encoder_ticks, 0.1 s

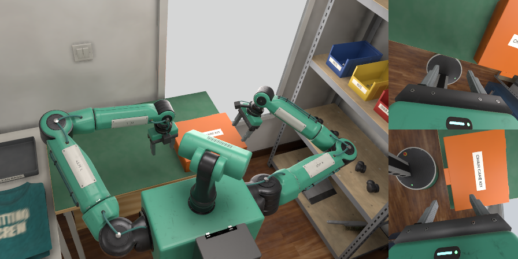R joints 76 80 -58 121 108 -92 -49, 452 -364 1060, 8 30 -95, 100 2 9, 80. L joints 112 19 -97 111 -71 83 -84, 454 -12 1055, 0 -1 -100, 11 -99 1, 70. Torso joints 599. Base. Camera -433 291 2137, 63 -31 -71, -36 -93 9
2913,2964,1391,3425,3273,1002,1490,80,3320,2261,949,3308,1243,2993,1091,70,599,0,0,2048

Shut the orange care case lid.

done
